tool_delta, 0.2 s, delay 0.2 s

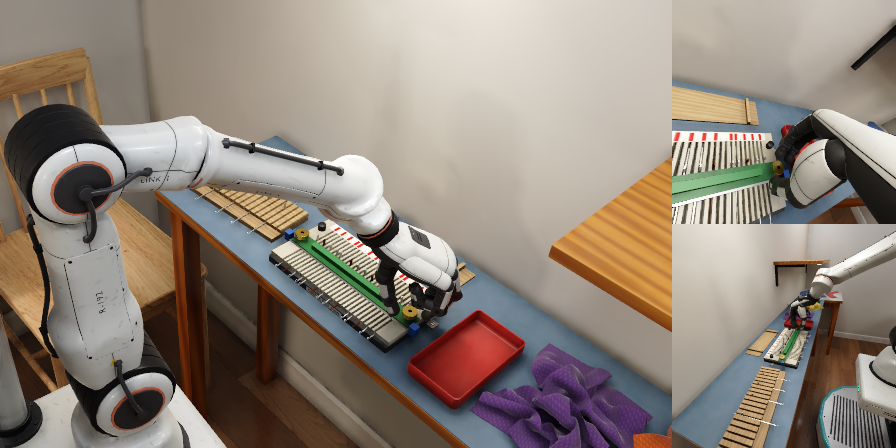R 198 877 892, 0 100 0, 99 0 11, 34, tips 21 39 176, 34 93 178, 9 95 179, -14 57 94, -30 56 85. Base. Camera 936, 5 62 78, 100 -8 0

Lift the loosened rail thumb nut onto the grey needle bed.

R501501504500500500497t500501500i500500500m500498499r500500500l500500500 B500500500
